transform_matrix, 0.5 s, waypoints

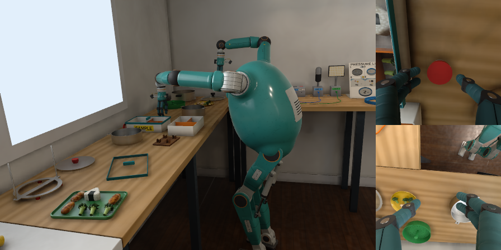R 398 -388 244, 8 3 -100, -34 94 0, 70, tips 0 -44 146, 12 43 147, -12 43 147. L 620 55 65, -1 0 -100, 21 -98 -1, 69, tips 0 44 146, 12 -43 147, -12 -43 147. Base. Camera -521 1713 507, 49 -84 -26, -87 -49 -7
right matrix: -0.937 -0.341 0.081 0.398 -0.340 0.940 0.027 -0.388 -0.086 -0.003 -0.996 0.244; gripper: 0.070; thumb: 0.000 -0.044 0.146; index: 0.012 0.043 0.147; middle: -0.012 0.043 0.147
left matrix: 0.978 0.209 -0.008 0.620 0.209 -0.978 0.004 0.055 -0.007 -0.005 -1.000 0.065; gripper: 0.069; thumb: 0.000 0.044 0.146; index: 0.012 -0.043 0.147; middle: -0.012 -0.043 0.147
base: 0.000 0.000 0.000

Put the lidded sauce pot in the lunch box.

right matrix: -0.937 -0.341 0.080 0.398 -0.340 0.940 0.026 -0.388 -0.084 -0.003 -0.996 0.244
left matrix: 0.978 0.209 -0.009 0.619 0.209 -0.978 0.004 0.052 -0.008 -0.005 -1.000 0.047; gripper: 0.067; thumb: 0.000 0.043 0.146; index: 0.012 -0.041 0.147; middle: -0.012 -0.041 0.147
